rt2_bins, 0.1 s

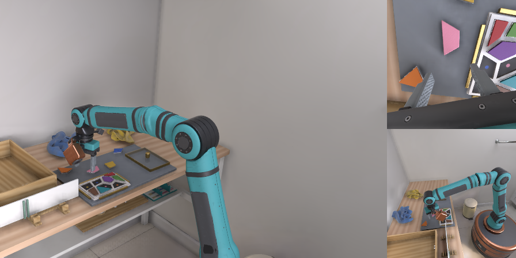R 758 267 64, 0 0 -100, -78 -62 0, 67. Base. Camera -672 705 916, 76 -51 -40, -51 -85 11

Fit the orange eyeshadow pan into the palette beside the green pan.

0 139 139 126 128 127 130 99 128 128 128
